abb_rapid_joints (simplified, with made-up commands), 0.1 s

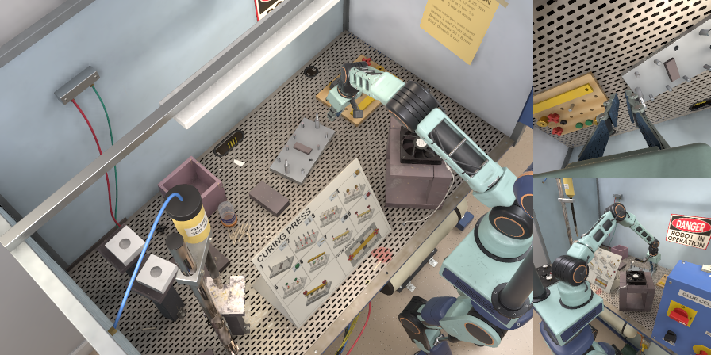R joints -10 55 -29 82 42 36 -30, 687 -82 102, 29 -2 -96, 10 100 1, 17. Torso joints 375. Base. Camera -116 819 1746, 42 -30 -86, -70 -71 -9
MoveAbsJ [-10.4,55.5,-28.5,81.5,41.7,35.8,-29.8], v10, fine, tool0;
g_MoveTo 16.9;
Set_torso [374.6];
Set_base [0.0,0.0,0.0];

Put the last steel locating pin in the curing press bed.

MoveAbsJ [-5.1,57.4,-29.5,75.0,39.7,41.8,-29.9], v400, fine, tool0;
g_MoveTo 19.8;
Set_base [-0.1,0.0,0.0];
